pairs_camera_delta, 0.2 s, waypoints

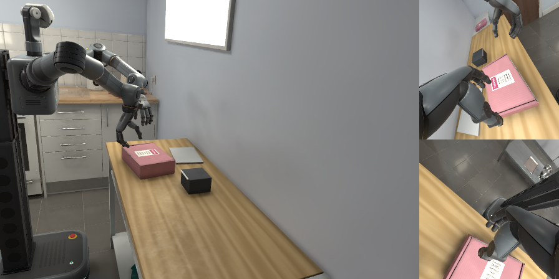R -356 5 1387, 36 79 50, -81 53 -24, 52, tips 17 13 124, 27 81 125, 6 81 125, -16 81 121. L -382 -108 1639, -15 91 38, -67 -38 64, 80, tips 16 1 124, 28 -94 125, 6 -95 125, -17 -95 121. Base. Camera 1478, 9 -94 -32

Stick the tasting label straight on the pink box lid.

R: position x=+8 y=-5 z=-12 rotation rx=-0.2 ry=+0.1 rz=+0.7 grip=+5 thumb thumb_x=+0 thumb_y=-4 thumb_z=+0 index index_x=+1 index_y=+4 index_z=+0 middle middle_x=+0 middle_y=+5 middle_z=+0 ring ring_x=-1 ring_y=+5 ring_z=+0 | L: position x=+0 y=+0 z=+0 grip=+1 thumb thumb_x=+0 thumb_y=+0 thumb_z=+0 index index_x=+0 index_y=+0 index_z=+0 middle middle_x=+0 middle_y=+0 middle_z=+0 ring ring_x=+0 ring_y=+0 ring_z=+0 | base forward=+0 left=+0 turn_left=+0.0
